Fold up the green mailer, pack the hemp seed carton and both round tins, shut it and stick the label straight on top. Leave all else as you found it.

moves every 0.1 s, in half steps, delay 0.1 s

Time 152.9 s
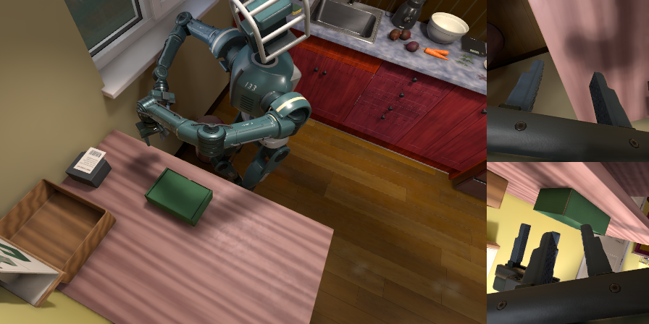C558 R429729440513546412577551538029e446682557 L426730411493600499419494442052e490661369

B500500487
B500500486
B500501471
B500501455
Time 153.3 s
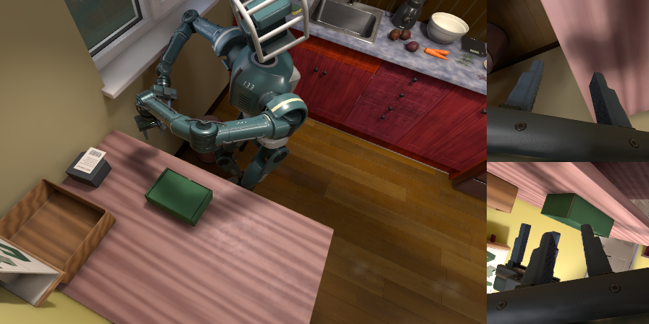C558 R428729449506547412580551532029e453682563 L423731420493600500414494449052e484661372

B500501449
B500500454
B500500469
B500500485
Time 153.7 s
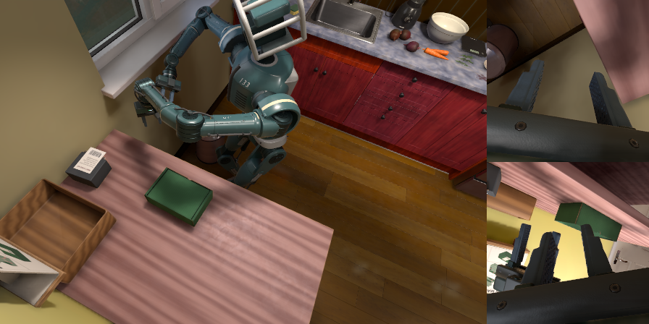C558 R428729465493546412583551520029e469682574 L419730437493600501408494462052e472661381

B500501486
B500501472
B500501456
B500500449
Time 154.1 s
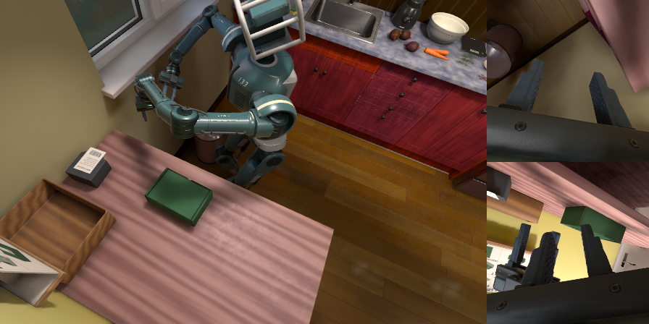C558 R429729472487547413585551514029e476682578 L418731445493600502405494468052e468661385

B500500454
B500500467
B500501485
B500501487
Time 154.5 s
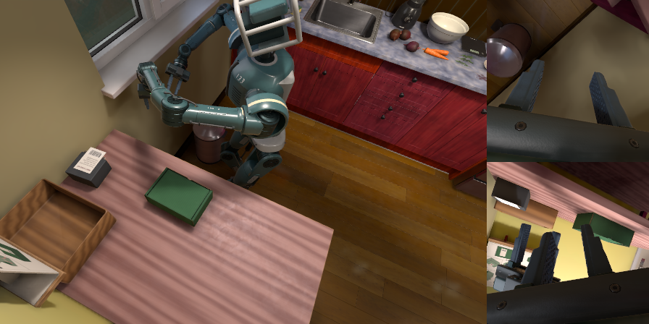C558 R431729486476546415586551504029e493682586 L417730461493600502402494480052e458661396

B500500474
B500500457
B500501450
B500501453
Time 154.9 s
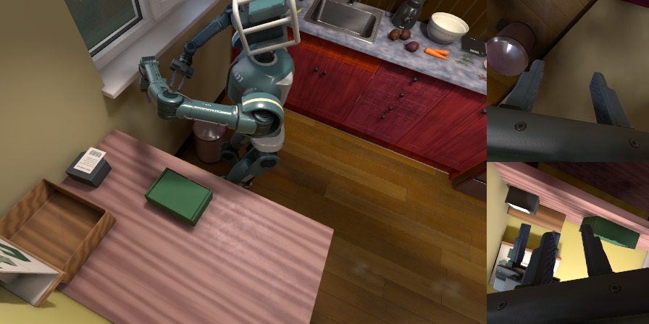C558 R434729496468546417586551496029e503682589 L418731472494600503401494489052e454661402

B500500465
B500500484
hold
hold
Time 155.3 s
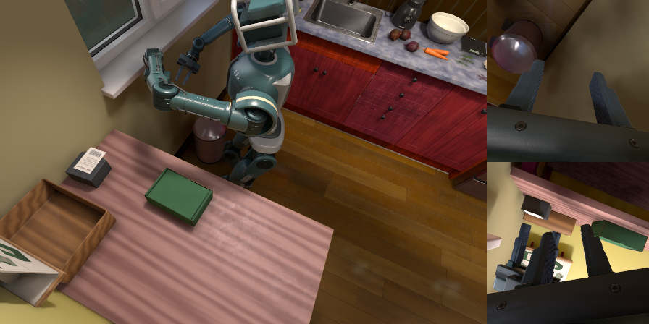C558 R438729505461546420585551488029e518682592 L419730482494600503400494498052e448661411

hold
hold
L490502489496496505497
L478504472492492512494
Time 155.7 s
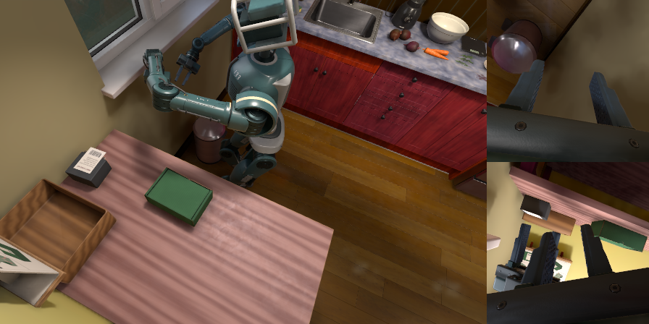C558 R438729505461546420585551489029e517682592 L419730482494600504400494498052e448661411

L460508450486484520500
L445512429480478528500
L435512418477476533500e503478488
L431510414477474538495
